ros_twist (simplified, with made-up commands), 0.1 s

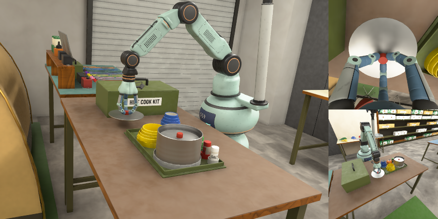R 530 -9 74, 0 0 -100, 15 99 0, 18, tips 0 -17 146, 14 8 146, -15 9 145. Base. Camera 994 1250 490, -45 -85 -28, -89 44 9

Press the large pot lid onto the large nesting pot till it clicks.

twist: {linear: {x: -0.033, y: 0.158, z: 0.171}, angular: {x: 0.00, y: 0.00, z: 0.00}}
gripper: {position: 0.003}
thumb: {thumb_x: 0.000, thumb_y: 0.000, thumb_z: 0.000}
index: {index_x: 0.000, index_y: 0.000, index_z: 0.000}
middle: {middle_x: 0.000, middle_y: 0.000, middle_z: 0.000}
cmd_vel: {linear: {x: 0.000, y: 0.000}, angular: {z: 0.00}}
